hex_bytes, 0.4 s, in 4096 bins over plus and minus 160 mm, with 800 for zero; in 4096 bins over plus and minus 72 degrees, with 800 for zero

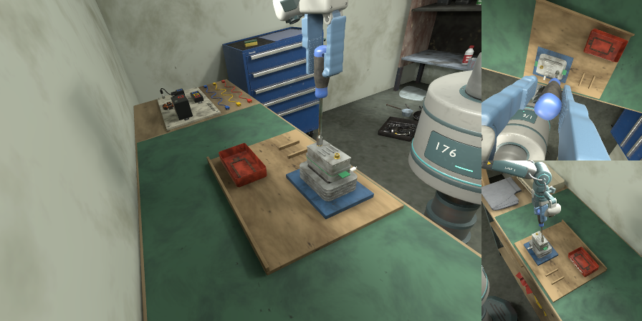R 134 157 527, 0 100 1, -38 0 93, 43. Base. Camera 1317, -9 57 82, 99 16 0

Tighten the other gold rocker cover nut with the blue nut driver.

8967F37FC8077F93FA862800800800
